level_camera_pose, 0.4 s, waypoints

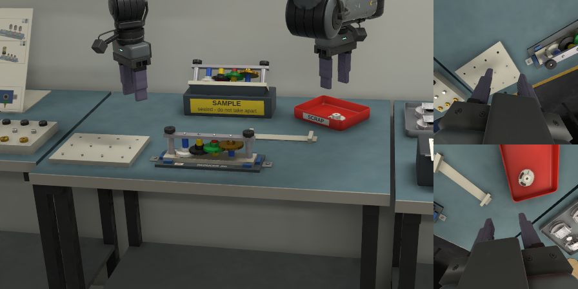R 260 550 1657, 0 100 1, 78 0 63, 50. L -218 547 1620, 0 100 0, 57 0 -82, 50. Base. Camera 693, -2 39 92, 100 4 0
R565638664500600501578500563050 L446637655500600500557500418050 B500500500

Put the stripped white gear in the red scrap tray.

done
